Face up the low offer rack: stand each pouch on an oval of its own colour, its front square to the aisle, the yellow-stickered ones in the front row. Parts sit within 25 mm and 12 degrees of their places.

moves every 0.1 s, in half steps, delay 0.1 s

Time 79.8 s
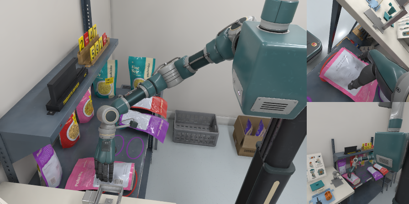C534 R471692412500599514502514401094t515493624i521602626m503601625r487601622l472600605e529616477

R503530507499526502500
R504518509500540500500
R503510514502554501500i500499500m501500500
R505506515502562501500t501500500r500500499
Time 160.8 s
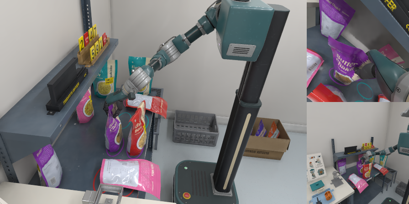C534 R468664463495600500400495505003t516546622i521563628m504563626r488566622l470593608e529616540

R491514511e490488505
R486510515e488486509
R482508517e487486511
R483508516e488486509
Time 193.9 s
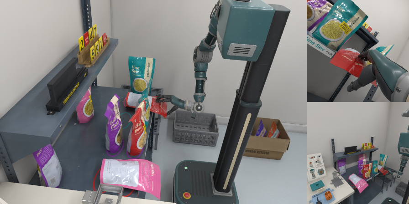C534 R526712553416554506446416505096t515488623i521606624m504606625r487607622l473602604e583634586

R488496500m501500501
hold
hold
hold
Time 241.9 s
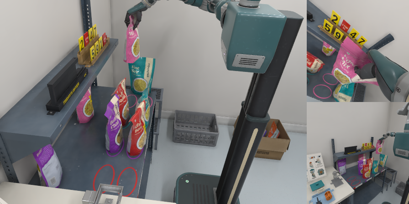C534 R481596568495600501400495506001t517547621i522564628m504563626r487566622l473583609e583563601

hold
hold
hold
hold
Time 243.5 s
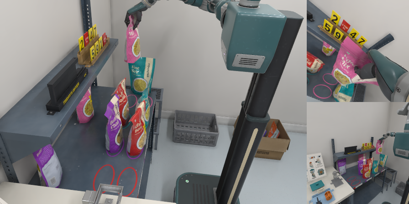C534 R481596568495600501400495506001t517547621i522564628m504563626r487566622l473583609e583563601

hold
hold
hold
hold
hold
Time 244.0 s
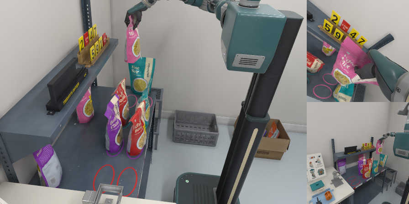C534 R481596568495600501400495506001t517547621i522564628m504563626r487566622l473583609e583563601

hold
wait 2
R497504498500492500500
R489516498500486500500
R483538497500480500500
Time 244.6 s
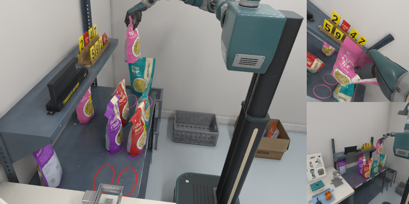C534 R481596568495600501400495506001t517547621i522564628m504563626r487566622l473583609e583563601

R483558497499480502500
R489584495499486502500
R495600497500492500500
R502612497
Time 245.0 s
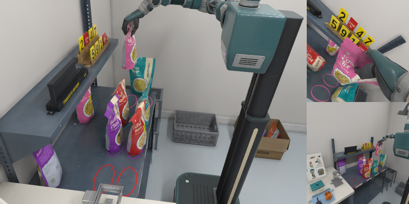C534 R477608568495600499400495492001t517547621i522564628m504563626r487566622l473583609e581565601

R503614499
R503616499
R501614498
R502614497
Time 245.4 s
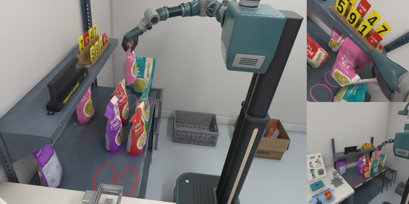C534 R477632568496600499401496491001t517547621i522564628m504563626r487565622l473583609e580570600

R504612498e482532491
R504600498e480530490
R503582499502500501500e480528490
R501558498
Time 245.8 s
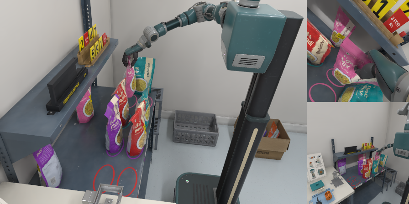C534 R477655568496600499401496491001t517547621i522564628m504563626r487565622l473583609e576577598

R502540497
R501526498
R502524497
R497520498
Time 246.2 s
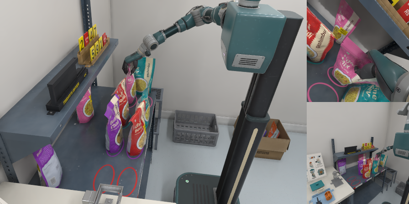C534 R476665568496600499401496491001t517547621i522564628m504563626r487565622l473583609e574581597

R489518498
R487516499
R489514498
R497512498
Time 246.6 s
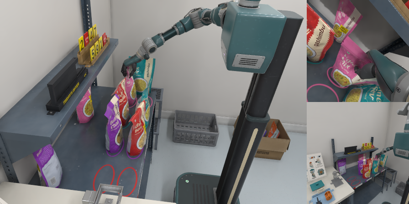C534 R474670568495600499401495491001t517547621i522564628m504563626r487566622l473583609e571584595

R501510498
R503506499
hold
hold
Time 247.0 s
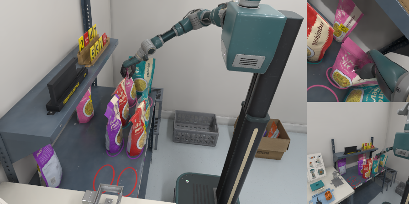C534 R473672568495600499401495491001t517548621i522564628m504563626r487566622l473583609e570585595

R502500497
hold
hold
hold
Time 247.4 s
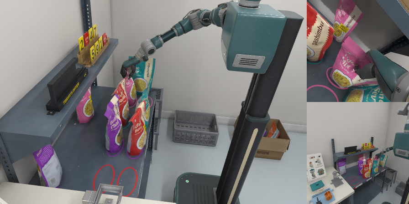C534 R473672568495600499401495491000t517548621i522564628m504562626r487566622l473583609e570585595

R503500495
hold
hold
hold
hold
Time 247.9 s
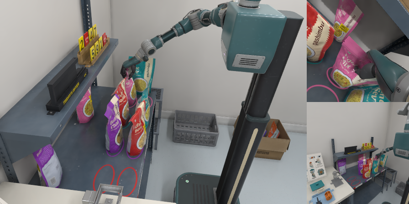C534 R474672568495600499401495491000t518548621i522564628m504562626r487565622l473583609e570586595

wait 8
R510492499t497483504i499496497m500499499r500496500l499485501
R516486500t497474504i499503497m500504499r500501500l500487501
R520486503t497467502i499510496m500512499r500508500l501495500
R516490500t499473499i499517498m500516500r500514500l501508499
R510494499t500484499i500517500m500517500r500515500l500513499
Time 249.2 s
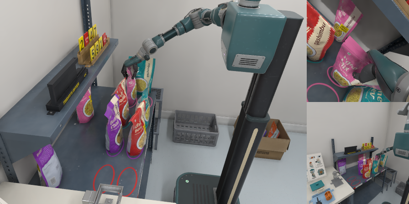C534 R475670568495600499401495491020t515529625i521564625m504564625r487565622l472571610e572584596

R506494499t501489500i500516501m500516500r500517500l500514500
R502490497t501489501i500516501m500517500r500517500l500513499
R502482497t500487501i500513501m500516500r500516500l500512497
R502474497i500510500r500511500l500510496
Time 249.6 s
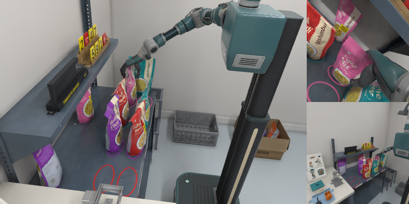C534 R477669569495600499401495491070t515504624i521589625m504589625r487588622l472590609e573583596

R502472497502500501500i500506500
R501480498
hold
R504498498
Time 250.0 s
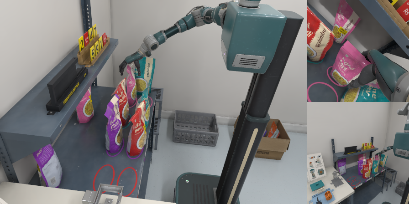C534 R477664568495600500401495491090t515495625i521599625m504599625r487599622l472599605e575581597

hold
hold
hold
hold
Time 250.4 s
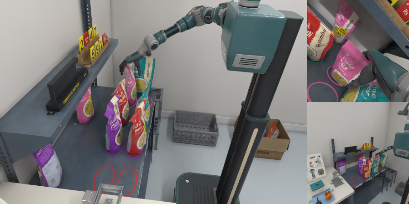C534 R477664569495600500401495491090t515494625i521600625m504599625r487599622l472600605e575581597

hold
hold
hold
hold
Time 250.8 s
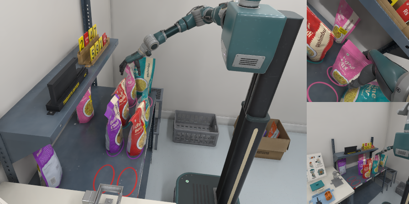C534 R477664569495600500401495491090t515494625i521600625m504599625r487599622l472600605e575581597

hold
hold
hold
hold
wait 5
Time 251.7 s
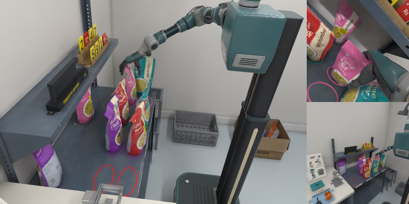C534 R477664569495600500401495491090t515494625i521600625m504599625r487599622l472600605e575581597

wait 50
R495492497
R490482496
R486460496
R489438495
R493414496499500502500
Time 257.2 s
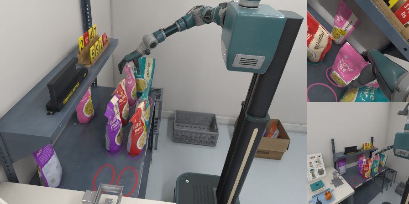C534 R475661568495600500401495491090t515494625i521600625m504599625r487599622l472600605e574580597

R496404495
R499416497
R502438497
R502466497
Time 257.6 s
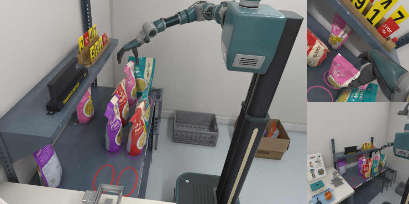C534 R474644568494600500401494491090t515495625i521600625m504599625r487599622l472600605e577575599

hold
hold
hold
B500502500
